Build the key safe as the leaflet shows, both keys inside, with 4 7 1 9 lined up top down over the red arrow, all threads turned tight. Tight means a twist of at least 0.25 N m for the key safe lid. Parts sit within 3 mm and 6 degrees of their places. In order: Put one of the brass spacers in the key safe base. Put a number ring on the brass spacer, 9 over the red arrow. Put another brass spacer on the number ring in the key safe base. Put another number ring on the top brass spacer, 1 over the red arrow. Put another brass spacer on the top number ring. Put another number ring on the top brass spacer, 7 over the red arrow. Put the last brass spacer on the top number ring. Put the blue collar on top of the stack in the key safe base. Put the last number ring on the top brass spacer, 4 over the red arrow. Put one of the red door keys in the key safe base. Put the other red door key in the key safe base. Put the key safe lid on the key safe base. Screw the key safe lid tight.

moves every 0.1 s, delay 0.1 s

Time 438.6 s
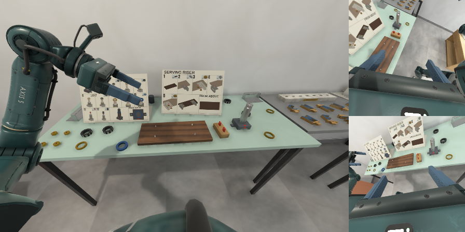C537 R594521283460553575591527530110e630564222 L475537328581556515522494403110e394568296

hold
R500498500 L500498500
R500493500e500493500 L500493500e500493500
R500486500e500486500 L500486500e500485499
R500480500e500480500 L500480500e500480500
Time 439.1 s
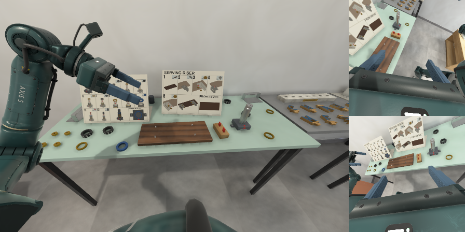C537 R594520283460553575591528530110e631564222 L475536328581556515522494403110e394569296

R500475500e501474499 L500475500e501476502
R500474500e502473499 L500474500e501476503
R500479500e501479500 L500479500e500479501
R500482500e500482500 L500482500e500482500
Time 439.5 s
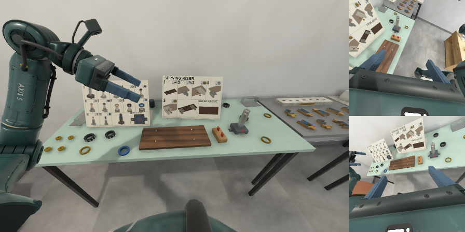C537 R594519283460553575591527530110e631562222 L475535328581556515522494403110e394568297

R500483500e499483500 L500482500e500482499
R500481500e499481500 L500481500e500481499
R500479500e500479501 L500479500e500479500
R500479500e500479500 L500479500e500479500
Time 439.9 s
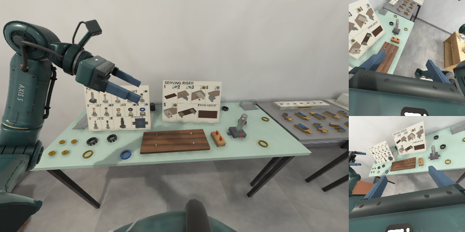C537 R594519283460553575591527530110e631563222 L475535328581556515522494403110e394568297

R500479500e500479500 L500479500e500479500
R500480500e500480500 L500480500e500480499
R500483500e499484501 L500483500e499482498
R500490500e498491502 L500490500e498487497
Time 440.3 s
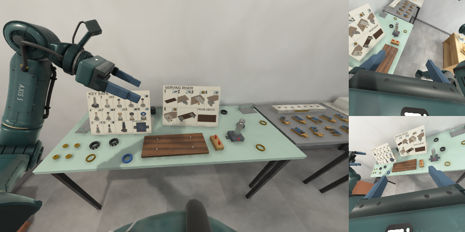C537 R594520283460553575591527530110e631563222 L475535328581556515522494403110e394568297

R500496500 L500496500
hold
hold
hold
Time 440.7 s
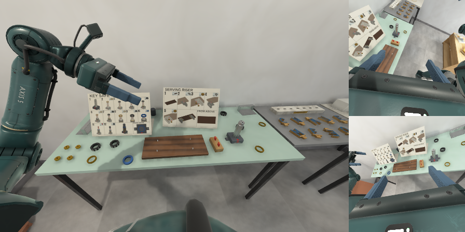C537 R594521283460553575591527530110e630564222 L475537328581556515522494403110e394568296

hold
R492496502502496501500 L501501508498497500500
R483493504505491502500 L502502519496494501500
R470488506509484503500 L502505533493490502500
R459483507513479505500 L501508544491486503500
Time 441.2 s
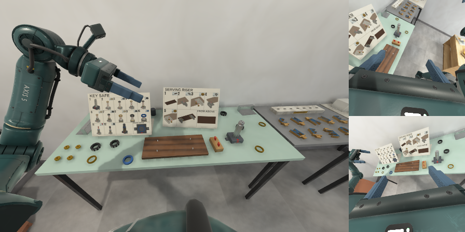C537 R591519284454549574589528537110e631563223 L475537332580557517526492404110e395567297

R453479507515476507500 L498511550491483504500
R451476506516475508500 L495513553492481505500
R453474504516477511500 L490515552493480506500
R455470501517478515500 L484516552494479506500
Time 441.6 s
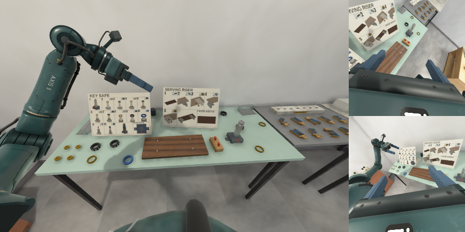C537 R571511287427530561568523570110e631562226 L475541353572565527549481415110e399562303

R459467501516481518500 L478515551495478507500
R463465503515484521500 L473514549496478507500
R469464509513488524500 L467513546498478508500e507492506
R476465516510493527500 L462512543499478508500
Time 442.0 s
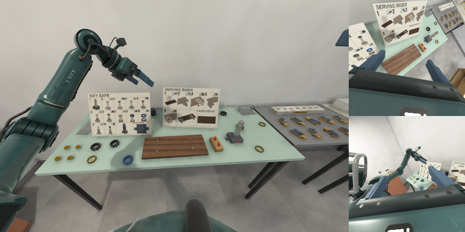C537 R553497288409497540539518590110e630562235 L466548375554574541575481436110e403557307

R485471527505501528500 L458509539500478508500
R492480535500507526500 L456505534502479508500
R497491533497509519500 L462502525502484507500
R501500529496510512500 L470501517502488505500
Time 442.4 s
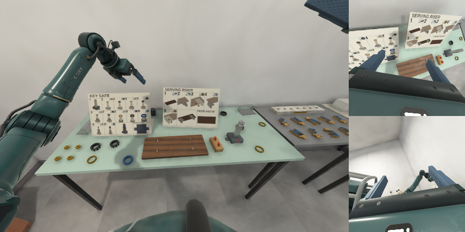C537 R546485299417459538530524592110e626567246 L449552392530579554592491463110e405554308

R502505527495510509500 L475500514502490504500
R501507525494509507500 L477499512501491504500
R502509521494508504500 L484499508501494502500
R504511518495508502500 L491500505501497501500
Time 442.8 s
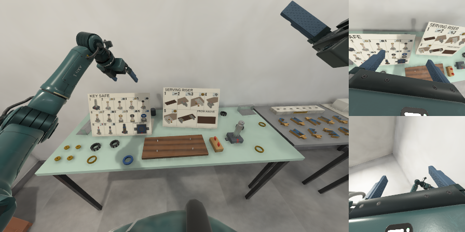C537 R546486311430451552539536585110e631555241 L437552399515579559598497478110e405551309

R505512517495508502500 L493500503500497501500
R505513518494508502500 L494499503500497501500
R504513519493508501500 L494500503501498501500
R505522523490510500500 L496500502501499501500
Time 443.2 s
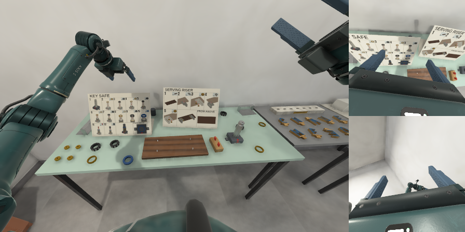C537 R548491319439452564547544577110e633542236 L434552401511579560599499483110e405550309

R508536530486515498500 L498500501
R511546533483518495500
R512552531482518492500
R513555524481517490500
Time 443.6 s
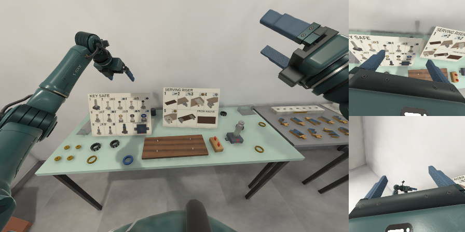C537 R552504331454467583562555556110e633536237 L433552402510579561599500484110e404550309

R515557517480516488500
R517557511480514487500
R517558507480513486500
R518557502480513485500
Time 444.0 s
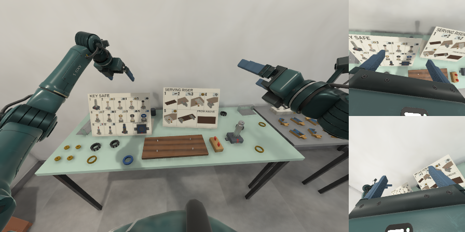C537 R558528339473500596580555523110e632533240 L433552402510579561599500484110e404550309

R520555497479512484500
R522554489478510482500
R523552483478508482500
R525551479478508482500
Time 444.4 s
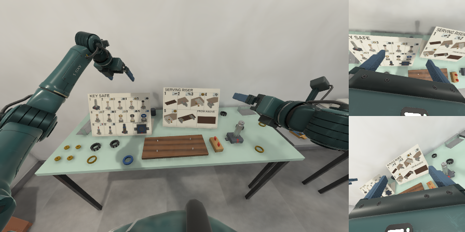C537 R567553338494534594593536493110e631532243 L433552402510579561599500484110e404550309

R524547479479507482500
R520538482482506485500
R513525488487504490500
R507515493493503495500e498496506
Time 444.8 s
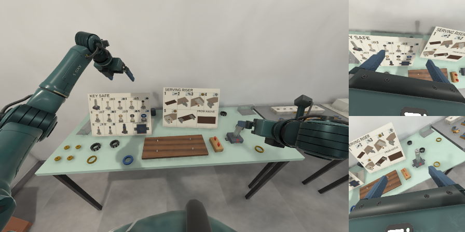C537 R577573329515560579597506477110e630532245 L433552402510579561599500484110e404550309

R503506497497501498500
hold
hold
hold
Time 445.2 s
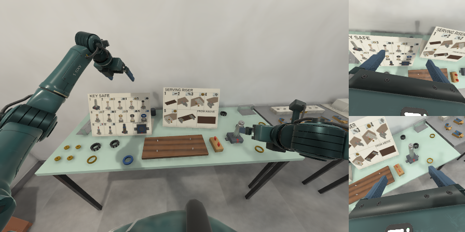C537 R579577328520564574597500474110e630531247 L433552402510579561599500484110e404550309

B502498501
B504495502
B507491503
B510487504
B513484505
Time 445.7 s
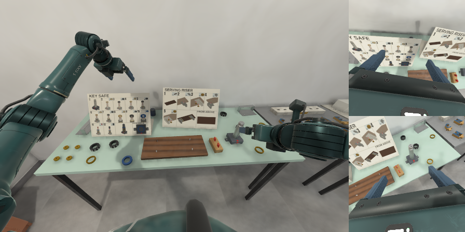C537 R579577328520564574597500474110e630531247 L433552402510579561599500484110e405550309

B515481506
B517478508
B519475509
B522472509
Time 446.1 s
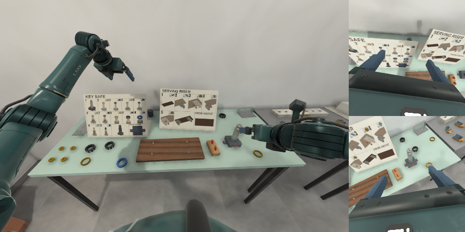C537 R579577328520564574597500474110e630531247 L433552402510579561599500484110e404550309

B524470510
B526468511
B527466512
B528465512
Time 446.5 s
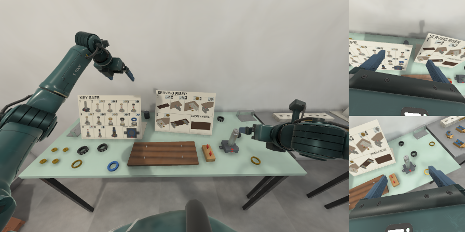C537 R579577328520564574597500474110e630531247 L433552402510579561599500484110e404550309

B529464512
B529462512
B529462513
B530462513
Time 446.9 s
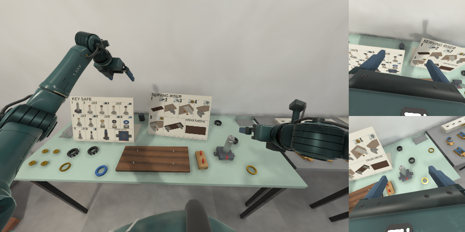C537 R579577328520565574597500474110e630531246 L433552402510579561599500484110e404550309

B531462513
B530463513
B529464513
B528465512
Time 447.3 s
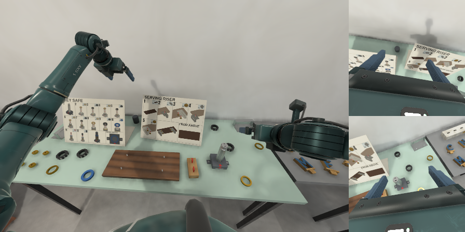C537 R579577328520565574597500474110e630531246 L433552402510579561599500484110e404550309

B527466511
B526467511
B524469510
B522472510
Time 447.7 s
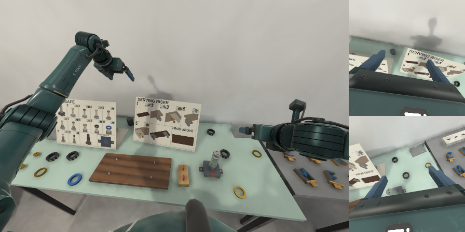C537 R579577328520564574597500474110e630531247 L433552402510579561599500484110e404550309

B520475509
B518478508
B515481506
B512484505
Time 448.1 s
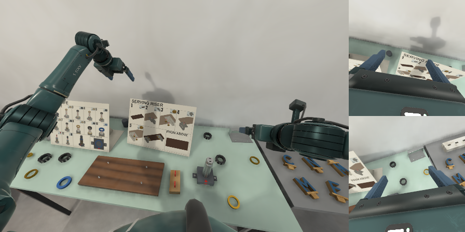C537 R579577328520565574597500474110e630531246 L433552402510579561599500484110e404550309

B510487504
B508490503
B505494502
hold
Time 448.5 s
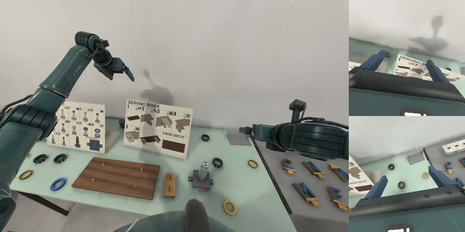C537 R579577328520564574597500474110e630531247 L433552402510579561599500484110e404550309

hold
hold
hold
hold
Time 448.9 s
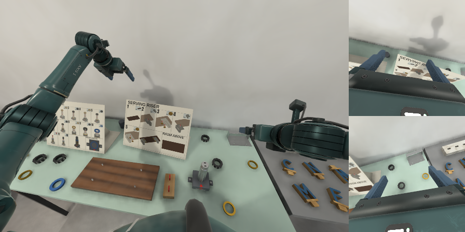C537 R579577328520564574597500474110e630531247 L433552402510579561599500484110e405550309

R498508500500499500500
R494517500500497500500
R490531500500494501500
R487542498500492502462
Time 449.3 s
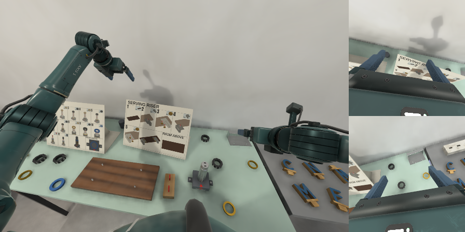C537 R578581328518564574597500476110e630532248 L433552402510579561599500484110e404550309

R486548494500491501500
R485549489500491501500
R485548484499491501500
R485548479499491501500e498518504
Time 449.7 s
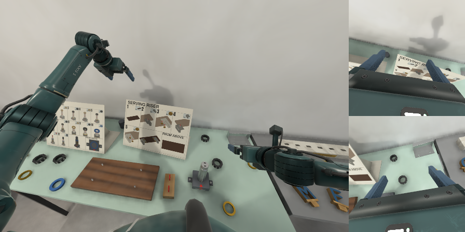C537 R572601326508565576599501488110e629540250 L433552402510579561599500484110e404550309

R486546475499492501500e500523498
R487544471499492501500e500528492
R489542466499492500500e500526490
R489537464499492499500e500525487
